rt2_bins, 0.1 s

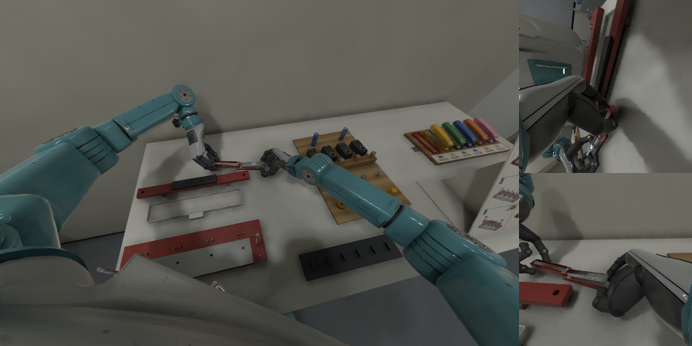R 540 147 -2, -23 66 -71, 95 33 0, 9, tips 18 30 106, 19 62 108, 7 45 63. L 487 295 24, 16 -47 -87, 94 33 0, 12, tips 15 -27 124, 15 -66 126, 6 -43 74. Base. Camera 173 24 489, 56 20 -80, 33 -94 0

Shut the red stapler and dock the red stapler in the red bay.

0 128 128 128 128 128 128 255 128 128 128 128 128 128 128 128 128 128 128 128 128 128 128 236 128 127 128 128 130 128 128 128 128 128 128 128
